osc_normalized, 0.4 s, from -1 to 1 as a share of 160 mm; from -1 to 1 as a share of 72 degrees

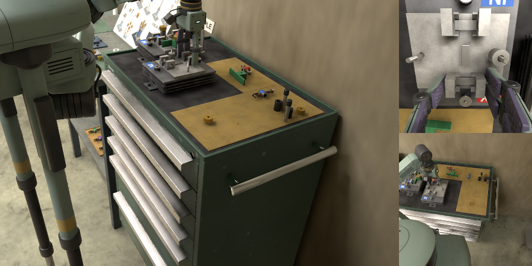R 635 25 75, 0 0 -100, 18 98 0, 58. Base. Camera -111 -817 545, 57 60 -56, 74 -67 5

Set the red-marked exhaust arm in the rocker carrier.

[0.097, -0.024, 0.163, 0.000, 0.000, 0.070, 0.04, 0.000, 0.000, 0.000]
